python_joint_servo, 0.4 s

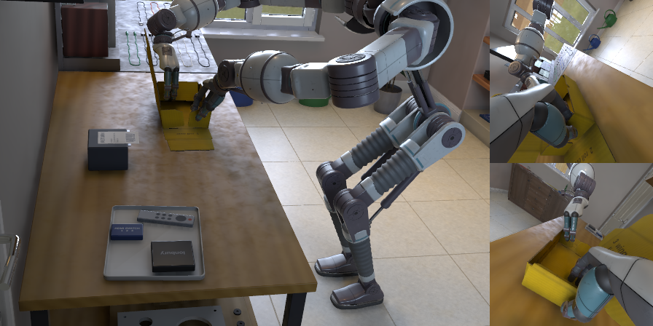R joints 110 49 -88 87 120 -59 -64, 765 -171 804, 0 9 -100, 1 100 9, 44, tips 21 26 154, 30 90 155, 6 90 154. L joints 121 50 -107 115 76 -25 -27, 694 39 816, 43 -11 -90, 1 99 -11, 0, tips 21 -49 152, 29 -66 154, 6 -66 154. Torso joints 354. Base. Camera 1027 1817 1633, -24 -85 -48, -97 22 9
right.servo_j([1.914, 0.852, -1.532, 1.512, 2.088, -1.024, -1.123])
right.gripper.move(0.044)
right.move_thumb(0.021, 0.026, 0.154)
right.move_index(0.030, 0.090, 0.155)
right.move_middle(0.006, 0.090, 0.154)
left.servo_j([2.114, 0.867, -1.867, 2.011, 1.319, -0.431, -0.471])
left.gripper.move(0.000)
left.move_thumb(0.021, -0.049, 0.152)
left.move_index(0.029, -0.066, 0.154)
left.move_middle(0.006, -0.066, 0.154)
torso.move(0.354)
base.move(0.000, 0.000, 0.000)

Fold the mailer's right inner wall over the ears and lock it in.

right.servo_j([1.912, 0.851, -1.532, 1.510, 2.088, -1.024, -1.124])
right.gripper.move(0.042)
right.move_thumb(0.022, 0.027, 0.153)
right.move_index(0.030, 0.089, 0.154)
right.move_middle(0.006, 0.089, 0.154)
left.servo_j([2.145, 0.822, -1.910, 1.912, 1.645, -0.444, -0.701])
left.move_thumb(0.027, -0.088, 0.132)
left.move_index(0.029, -0.038, 0.140)
left.move_middle(0.007, -0.052, 0.147)
